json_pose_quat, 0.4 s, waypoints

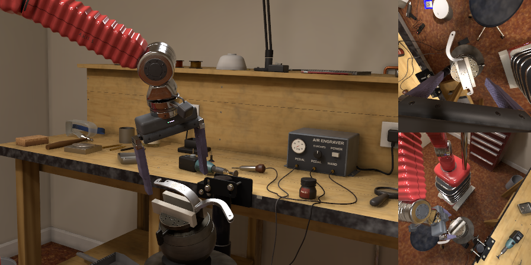R 439 441 238, -2 32 -95, -54 -80 -26, 128. Camera 1026 -427 510, -51 84 -16, 85 52 3
{"arm": {"position": [0.439, 0.441, 0.238], "rotation": [0.155, -0.948, 0.273, 0.056], "gripper": 0.128}}

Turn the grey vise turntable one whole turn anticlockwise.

{"arm": {"position": [0.436, 0.459, 0.190], "rotation": [0.158, -0.948, 0.273, 0.054]}}
